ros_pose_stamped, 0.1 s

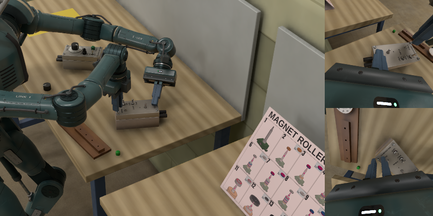R 440 54 100, -1 0 -100, 34 94 0, 15. L 562 111 82, -11 -83 -54, -99 14 -1, 0. Base. Camera 687 -1362 1247, -5 78 -63, 100 8 2
right_pose: {position: {x: 0.4402, y: 0.0544, z: 0.0999}, orientation: {x: -0.172, y: -0.985, z: 0.001, w: 0.003}}
right_gripper: {position: 0.0146}
left_pose: {position: {x: 0.5620, y: 0.1112, z: 0.0817}, orientation: {x: 0.575, y: -0.664, z: 0.316, w: 0.359}}
left_gripper: {position: 0.0000}
base: {forward: 0.0000, left: 0.0000, turn_left: 0.000}

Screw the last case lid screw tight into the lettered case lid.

right_pose: {position: {x: 0.4419, y: 0.0513, z: 0.0946}, orientation: {x: -0.168, y: -0.986, z: 0.002, w: 0.002}}
left_pose: {position: {x: 0.5612, y: 0.1123, z: 0.0729}, orientation: {x: 0.579, y: -0.666, z: 0.308, w: 0.355}}
base: {forward: 0.0000, left: -0.0002, turn_left: 0.000}
